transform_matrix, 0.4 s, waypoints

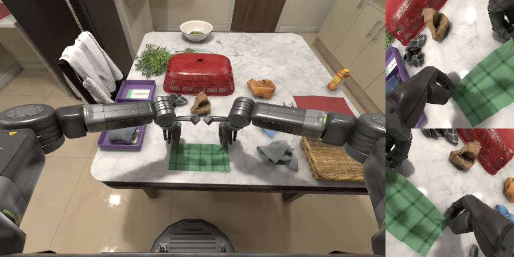R 449 -133 37, -38 -5 -93, 92 12 -38, 0, tips 15 46 121, 22 56 125, 5 55 124, -13 51 122, -28 53 110. L 453 74 37, -38 6 -92, -91 14 38, 0, tips 16 -47 122, 21 -58 125, 4 -54 124, -13 -52 122, -28 -54 109. Base. Head 0 52. Camera 79 0 642, 60 0 -80, 0 -100 0
right matrix: -0.128 0.918 -0.376 0.449 0.992 0.118 -0.049 -0.133 -0.001 -0.379 -0.925 0.037; gripper: 0.000; thumb: 0.015 0.046 0.121; index: 0.022 0.056 0.125; middle: 0.005 0.055 0.124; ring: -0.013 0.051 0.122; little: -0.028 0.053 0.110
left matrix: -0.155 -0.913 -0.378 0.453 -0.988 0.143 0.060 0.074 0.000 0.383 -0.924 0.037; gripper: 0.000; thumb: 0.016 -0.047 0.122; index: 0.021 -0.058 0.125; middle: 0.004 -0.054 0.124; ring: -0.013 -0.052 0.122; little: -0.028 -0.054 0.109
base: 0.000 0.000 0.000
head: 0.001 0.906

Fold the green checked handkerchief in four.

right matrix: -0.127 0.919 -0.372 0.484 0.992 0.117 -0.049 -0.132 -0.001 -0.376 -0.927 0.026; thumb: 0.019 0.067 0.110; index: 0.020 0.039 0.118; middle: 0.004 0.049 0.122
left matrix: -0.155 -0.915 -0.373 0.487 -0.988 0.143 0.058 0.073 0.000 0.378 -0.926 0.026; thumb: 0.019 -0.070 0.109; index: 0.020 -0.042 0.119; middle: 0.005 -0.049 0.121
head: -0.001 0.904
